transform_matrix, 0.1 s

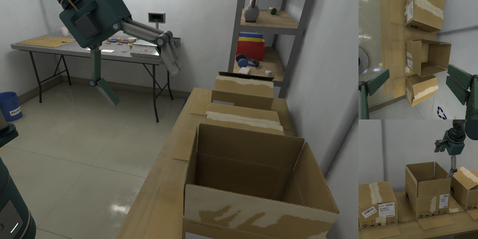R 536 194 433, 53 3 -85, 85 5 53, 164. Camera 728 -236 647, -21 82 -53, 97 26 2
matrix: -0.059 0.846 0.530 0.536 0.998 0.054 0.026 0.194 -0.006 0.530 -0.848 0.433; gripper: 0.164

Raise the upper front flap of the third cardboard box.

matrix: -0.063 0.833 0.549 0.533 0.998 0.050 0.038 0.195 0.004 0.550 -0.835 0.438
